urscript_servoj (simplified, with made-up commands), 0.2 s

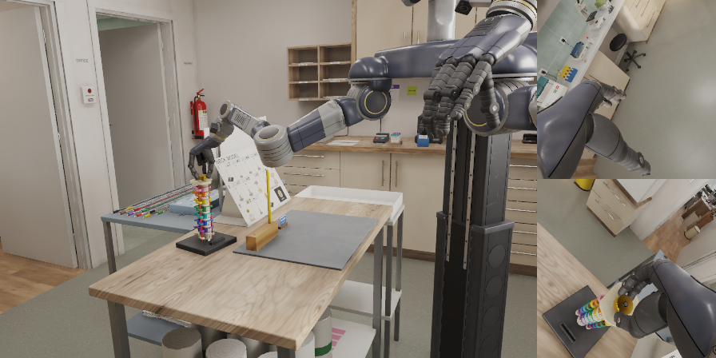R joints 13 70 71 77 -39 -77 -46, 477 -602 257, 0 0 -100, 79 -61 0, 23, tips 14 27 124, 24 65 125, 5 66 125, -10 42 56, -22 42 51. L joints 90 93 -40 107 96 -102 19, 364 379 499, 0 0 -100, -100 0 0, 96, tips 15 12 123, 21 -106 124, 4 -106 125, -13 -107 122, -28 -104 102. Torso joints 736. Base. Camera 831 805 565, -38 -90 -23, -92 40 -4
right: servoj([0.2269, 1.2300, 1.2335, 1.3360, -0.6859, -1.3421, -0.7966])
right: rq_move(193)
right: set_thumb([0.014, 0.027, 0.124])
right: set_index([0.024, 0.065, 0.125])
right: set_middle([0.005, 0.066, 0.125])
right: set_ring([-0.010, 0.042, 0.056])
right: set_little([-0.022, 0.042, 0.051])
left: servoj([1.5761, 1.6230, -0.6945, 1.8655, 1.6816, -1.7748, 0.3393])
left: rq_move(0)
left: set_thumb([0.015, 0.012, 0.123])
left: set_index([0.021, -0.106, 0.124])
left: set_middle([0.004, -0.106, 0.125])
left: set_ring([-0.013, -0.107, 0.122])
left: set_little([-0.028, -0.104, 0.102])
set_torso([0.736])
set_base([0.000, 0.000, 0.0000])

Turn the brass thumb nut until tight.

right: servoj([0.1094, 1.2242, 1.2302, 1.3545, -0.9762, -1.1862, -0.2819])
right: rq_move(231)
right: set_thumb([0.017, 0.045, 0.118])
right: set_index([0.022, 0.055, 0.123])
right: set_middle([0.005, 0.055, 0.121])
right: set_ring([-0.010, 0.042, 0.057])
left: servoj([1.5803, 1.6197, -0.6920, 1.8682, 1.6833, -1.7756, 0.3377])
set_base([0.000, 0.000, -0.0001])
